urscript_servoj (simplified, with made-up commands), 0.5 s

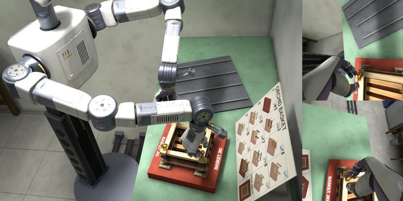R joints 80 -2 -85 34 -101 94 -32, 674 -25 209, 12 46 -88, -36 -80 -47, 17, tips 15 31 125, 23 63 125, 6 63 125, -10 40 66, -22 39 59. L joints 98 29 -117 103 -79 72 28, 484 102 208, 32 -35 -88, 68 -56 47, 18, tips 15 -30 125, 24 -63 126, 6 -63 125, -10 -40 66, -22 -39 59. Torso joints 841. Base. Camera 968 -680 1198, -43 57 -70, 86 49 -12
right: servoj([1.3963, -0.0341, -1.4851, 0.5860, -1.7684, 1.6449, -0.5657])
right: rq_move(210)
right: set_thumb([0.015, 0.031, 0.125])
right: set_index([0.023, 0.063, 0.125])
right: set_middle([0.006, 0.063, 0.125])
right: set_ring([-0.010, 0.040, 0.066])
right: set_little([-0.022, 0.039, 0.059])
left: servoj([1.7178, 0.5030, -2.0379, 1.7978, -1.3873, 1.2634, 0.4832])
left: rq_move(206)
left: set_thumb([0.015, -0.030, 0.125])
left: set_index([0.024, -0.063, 0.126])
left: set_middle([0.006, -0.063, 0.125])
left: set_ring([-0.010, -0.040, 0.066])
left: set_little([-0.022, -0.039, 0.059])
set_torso([0.841])
set_base([0.000, 0.000, 0.0000])

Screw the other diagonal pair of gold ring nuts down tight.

right: servoj([1.4092, -0.0696, -1.5762, 0.5303, -1.8222, 1.4816, -1.6706])
right: rq_move(209)
right: set_middle([0.006, 0.062, 0.125])
right: set_little([-0.021, 0.039, 0.059])
left: servoj([1.7135, 0.4802, -2.0591, 1.7595, -1.3392, 1.0641, 1.5330])
left: set_thumb([0.015, -0.030, 0.124])
left: set_index([0.024, -0.063, 0.125])
left: set_ring([-0.010, -0.040, 0.065])
left: set_little([-0.021, -0.039, 0.059])
